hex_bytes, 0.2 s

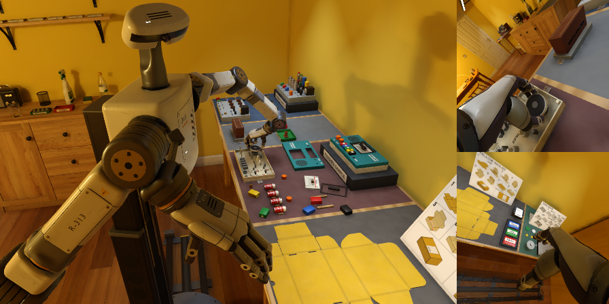R -23 400 378, 0 100 0, 99 0 -16, 96, tips 15 -12 123, 21 106 124, 4 106 125, -13 107 122, -28 104 102. L 100 838 1566, -12 99 6, 92 14 -37, 49, tips 15 -13 124, 24 -78 125, 6 -77 125, -10 -43 56, -22 -42 51. Base. Camera 891, -2 48 88, 100 5 0

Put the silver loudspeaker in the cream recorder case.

80080080080080080000080080080080080080080080080080080080080080080080381B8208378027FFA3B800800800800800800800800800800800800800800800800800800
